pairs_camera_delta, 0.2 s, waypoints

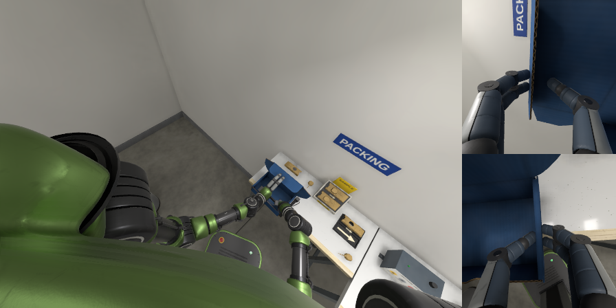R 317 300 881, 34 19 92, 68 63 -38, 4, tips 0 -11 145, 12 11 146, -12 10 146. L 270 132 840, 72 -68 11, 20 36 91, 26, tips 0 22 146, 12 -21 146, -12 -21 147. Base. Camera 964, 0 -54 -84

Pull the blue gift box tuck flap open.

R: position x=+0 y=+1 z=+2 rotation rx=-0.7 ry=+0.6 rz=+0.1 grip=-4 thumb thumb_x=+0 thumb_y=+15 thumb_z=-7 index index_x=+0 index_y=-13 index_z=-6 middle middle_x=+0 middle_y=-11 middle_z=-4 | L: position x=-2 y=-11 z=-23 rotation rx=-4.1 ry=-3.8 rz=+1.9 grip=-5 thumb thumb_x=+0 thumb_y=+0 thumb_z=+0 index index_x=+0 index_y=+5 index_z=-1 middle middle_x=+0 middle_y=+5 middle_z=-1 | base forward=+0 left=+0 turn_left=+0.0
